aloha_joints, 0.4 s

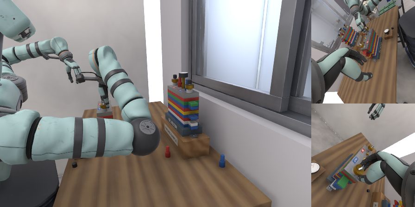R joints 84 31 -32 119 -142 115 161, 420 30 978, 0 1 -100, 29 96 1, 18, tips 5 25 102, 19 59 105, 5 53 103. L joints 99 127 -64 122 -62 83 116, 372 339 1041, 0 0 -100, -50 87 0, 34, tips 13 -16 104, 20 -62 105, 5 -63 105. Torso joints 136. Base. Camera 222 -668 1180, 50 82 -28, 84 -53 -5
[1.729, 2.224, -1.120, 2.134, -1.088, 1.457, 2.031, 0.43, 0.013, -0.016, 0.104, 0.020, -0.062, 0.105, 0.005, -0.063, 0.105, 1.463, 0.548, -0.561, 2.082, -2.473, 2.001, 2.812, 0.22, 0.005, 0.025, 0.102, 0.019, 0.059, 0.105, 0.005, 0.053, 0.103, 0.136, 0.000, 0.000, 0.000]

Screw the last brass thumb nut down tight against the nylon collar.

[1.728, 2.220, -1.119, 2.132, -1.090, 1.456, 2.034, 0.43, 0.013, -0.016, 0.104, 0.020, -0.063, 0.105, 0.005, -0.063, 0.105, 1.463, 0.547, -0.562, 2.080, -2.470, 2.001, 2.809, 0.55, 0.014, 0.010, 0.104, 0.020, 0.066, 0.105, 0.005, 0.065, 0.105, 0.136, 0.000, 0.000, 0.000]
